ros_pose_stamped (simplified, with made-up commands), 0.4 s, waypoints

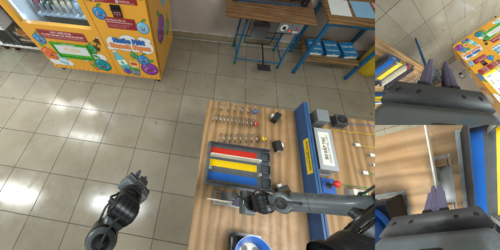R 142 -261 81, 19 24 -95, 78 -62 0, 3. L 418 67 325, 52 -25 -82, 85 25 46, 24. Base. Camera 214 -30 1044, 39 -22 -90, -49 -87 0
right_pose: {position: {x: 0.1419, y: -0.2610, z: 0.0812}, orientation: {x: -0.889, y: -0.430, z: -0.141, w: 0.069}}
right_gripper: {position: 0.0029}
left_pose: {position: {x: 0.4182, y: 0.0665, z: 0.3248}, orientation: {x: 0.609, y: 0.734, z: 0.073, w: 0.290}}
left_gripper: {position: 0.0239}
base: {forward: 0.0000, left: 0.0000, turn_left: 0.000}

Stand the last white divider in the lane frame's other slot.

right_pose: {position: {x: 0.1862, y: -0.2956, z: 0.1407}, orientation: {x: -0.887, y: -0.433, z: -0.145, w: 0.072}}
right_gripper: {position: 0.0000}
left_pose: {position: {x: 0.4181, y: 0.0664, z: 0.3247}, orientation: {x: 0.609, y: 0.734, z: 0.073, w: 0.290}}
